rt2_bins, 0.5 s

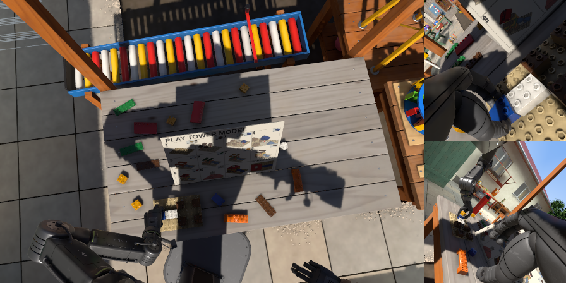R 244 -225 992, 4 49 -87, 7 87 49, 42, tips 13 12 104, 20 67 105, 5 67 105, -9 34 55, -18 33 50. L 208 282 791, 1 0 -100, -89 -45 -1, 26, tips 12 -19 104, 21 -58 105, 5 -58 105, -8 -36 47, -18 -35 43. Base. Camera 370 140 1933, 17 5 -98, 37 -93 1

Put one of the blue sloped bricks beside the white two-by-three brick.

0 128 128 128 128 128 128 120 128 128 128 128 128 128 128 128 128 128 128 128 128 128 128 128 129 121 128 130 128 222 132 109 116 126 138 124 127 138 122 128 128 129 128 128 128 128 128 128
